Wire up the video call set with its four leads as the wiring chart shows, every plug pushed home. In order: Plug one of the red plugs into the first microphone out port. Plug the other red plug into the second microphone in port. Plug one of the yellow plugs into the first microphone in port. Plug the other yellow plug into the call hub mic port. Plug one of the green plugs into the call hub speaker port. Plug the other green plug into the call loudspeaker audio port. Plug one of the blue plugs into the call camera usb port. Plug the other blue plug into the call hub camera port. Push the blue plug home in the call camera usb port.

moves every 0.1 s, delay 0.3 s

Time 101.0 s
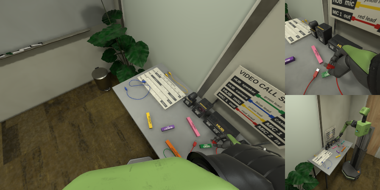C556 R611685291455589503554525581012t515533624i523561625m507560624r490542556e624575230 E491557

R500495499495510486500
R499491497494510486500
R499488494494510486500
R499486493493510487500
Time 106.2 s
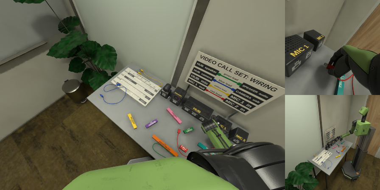C556 R621699294514599505579492439012t515533624i524560625m506560625r489543555e592619242 E491557

hold
hold
hold
hold
hold
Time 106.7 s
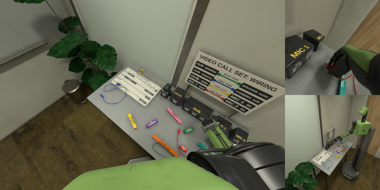C556 R621699294514599505579492439012t515533624i524560625m506560625r489543555e592619242 E491557

hold
R509502509500503499500
R518503518501506498500t504520493
R520503522
R517502520
R512500513
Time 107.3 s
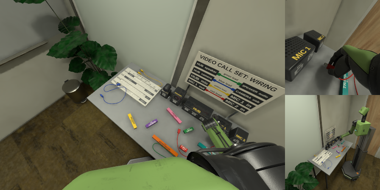C556 R625700298516599505576491435012t515533624i524560625m506560625r489543555e591620248 E491557

R507499507
R503499503
hold
hold
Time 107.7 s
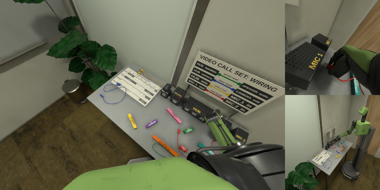C556 R631701304515599505575492435012t516533624i524560625m506560625r489543555e591619255 E491557

R502500501t504523491i498488495m499491496
R503500503t504525490i497487495m499490496
R503500504
R502500503t504526490
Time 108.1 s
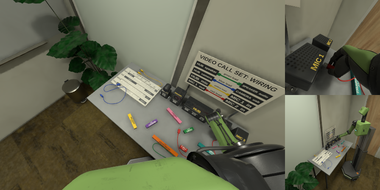C556 R631701305516599505575492435012t516533624i524560625m506560625r489543555e591619256 E491557

R502500502
R502500502500500500500
R502500501
R502501500
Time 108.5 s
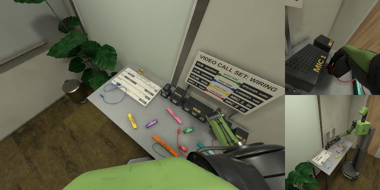C556 R632701306515599505575492435012t516533624i523560625m506559625r489543555e591619257 E491557

R502500500
R502498501
R500497503
R499498504
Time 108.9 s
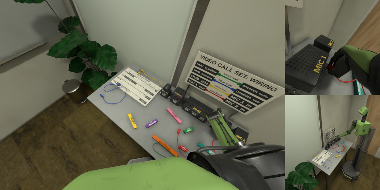C556 R633701306515599505575492435012t515533624i523560625m506559625r489543555e591619258 E491557

R499500504
R501502503
R502501503
R503499504
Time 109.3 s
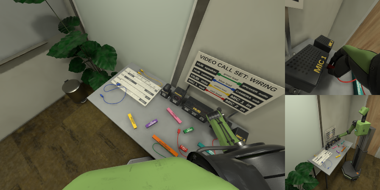C556 R632701307515599505575492434012t516533624i523561625m505559625r489543555e591619258 E491557

hold
hold
R500500500
R497501496t504525490
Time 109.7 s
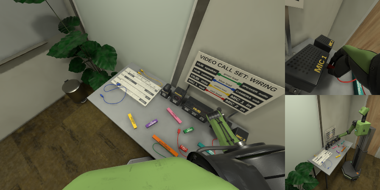C556 R633701307515599505575492434012t515533624i523560625m505559625r489543555e591619259 E491557

R498501495
R499501496
R501500499
R501500501
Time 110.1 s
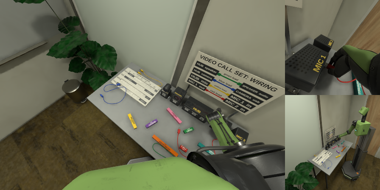C556 R632701305515599505575492435012t516533624i523560625m506559625r489543555e591619256 E491557

R502500503t502525490
R502500503
R502499502
R501499502
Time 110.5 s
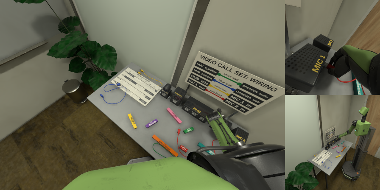C556 R633701305515599505575492435012t516533624i523560625m506559625r489543555e591619257 E491557

R502500501
R503501501
R503500501
R501498502
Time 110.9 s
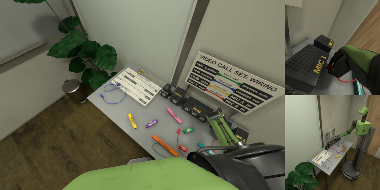C556 R633701306515599505575492435012t515533624i523560625m506560625r489543555e591619258 E491557

R500497503500500500500
R499498505
R500501505
R501502504501500500500
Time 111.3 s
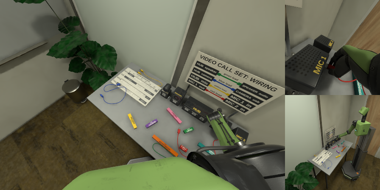C556 R633701306515599505575491435012t514533624i523560625m506560625r489543555e591619258 E491557

R502501504
R503499504
hold
hold
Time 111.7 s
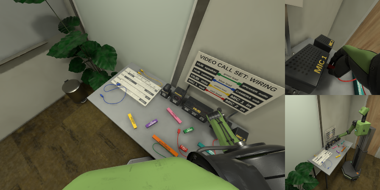C556 R633701306515599505575492434012t514533624i523560625m505560625r489543555e591619259 E491557

hold
R499500500
R497501496
R495499497
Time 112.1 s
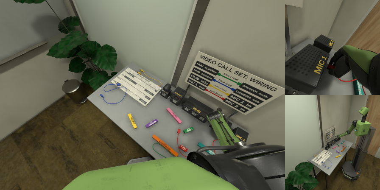C556 R633701306515599505575492434012t513533624i523560625m505560625r489543555e591619259 E491557

R494497500
R497497502
R500499502
R502500503
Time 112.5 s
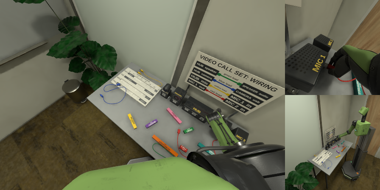C556 R631701305515599505575492435012t515533624i523560625m506560625r489543555e591619257 E491557

R502500503
R502500502
R501500501
R501500501
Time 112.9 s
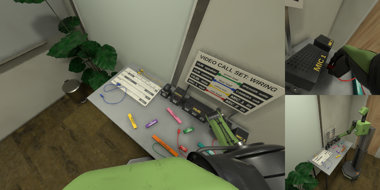C556 R632701306515599505575492434012t515533624i523560625m506560625r489543555e591619258 E491557

R502501500
R502499500
R501497500
R499497502
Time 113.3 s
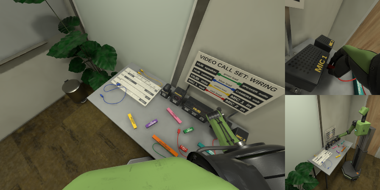C556 R633701307515599505575492434012t514533624i523560625m506560625r489543555e591619259 E491557

R498499503
R499501503
R500502503
R501501503
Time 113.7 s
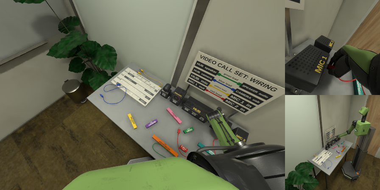C556 R632700307515599505575492434012t514533624i523560625m506560625r489543555e591619259 E491557

R501499503
hold
R501499503
hold
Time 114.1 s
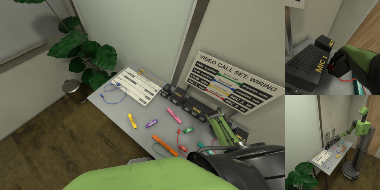C556 R633701307515599505575492434012t514533624i523560625m506560625r489543555e591619259 E491557

hold
R503500506500504500500t507535482i498481491m500484492r500500501
R504500510500509499500t508539479i497479490m500482491
R504500512501508499500t509541478i497479490m499480490
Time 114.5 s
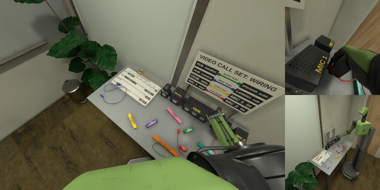C556 R633701307515599505575492434012t514533624i523560625m505560625r489543555e591619259 E491557

R504500511501506500500t509541478
R504499511501504500500m495479489
R503497513501502500500t512541478i492482492
R503497514502500500500t510541477i491484493m495480489
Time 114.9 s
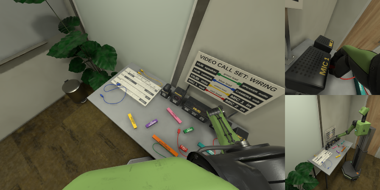C556 R634701309516599502567490426010t512534624i528557624m509560625r489543556e589619267 E491557

hold
R504499510t510540478i495480491
R504500510
hold
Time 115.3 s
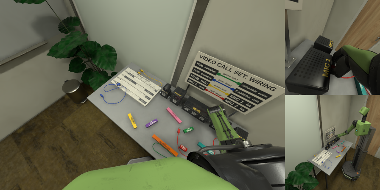C556 R635701310516599501565491424009t509536623i523559625m511561625r489543556e588618270 E491557

hold
R502500508501499500500
R502499508t516538479i501478490m496478488
R502499508
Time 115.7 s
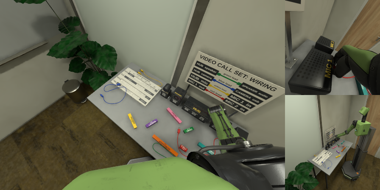C556 R636701311516599502565491424009t506536622i519559625m509562625r489543556e589618271 E491557

hold
R501499506501497500500
R500499503501495500500
R499500501501495500500
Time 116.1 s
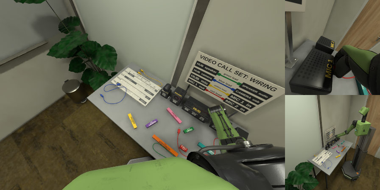C556 R636701311516599502565491425009t505536622i517560624m506562625r489543556e589618271 E491557

R498500499501496500500
R497500499
R498500500500499500500t513539479i502477490m499479489
hold
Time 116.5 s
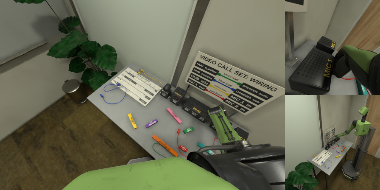C556 R635701310516599504570492429010t507535623i517560624m506561625r489543556e589618266 E491557

hold
Ri497481492
Rt504522492i497490497m501489496
R502499504t499500500i499500500m501500500
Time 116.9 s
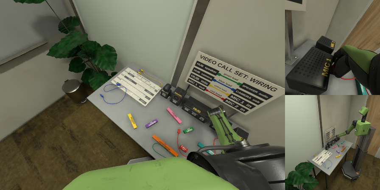C556 R635701310516599504570491429010t511535623i525559625m504561625r489543556e590618266 E491557

R502499502t499499500i499502500m500502500
R501500501t500498500i500503500m499503500
R501500500t500497500i500504500m499503500
R500500500t502493500i500507500m500505500r500499502
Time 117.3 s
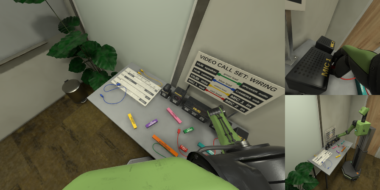C556 R635701310516599504570491429014t509533624i524560625m505563626r489543556e590618265 E491557

R500497499t504494500i500508500m501504499r501498506
R498493498499499499500t504497500i500508500m502501499r501497507
R495485494499499497500m502499500r501498506
R491477489499499495500t502500501i500499501r500499504
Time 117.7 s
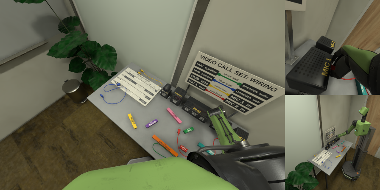C556 R635700309516599504570491429025t511527624i524566625m504567625r489542558e590618264 E491557

R486475483499499495500i500497501
R481479477499499496500t501500500r500500502
R482485478499500497500i500498500
R487491485
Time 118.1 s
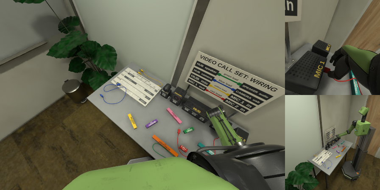C556 R631692305522598503571486431026t514526625i524569626m506567625r490540565e593618255 E491557

R493497493
R497500497500500500500
hold
hold
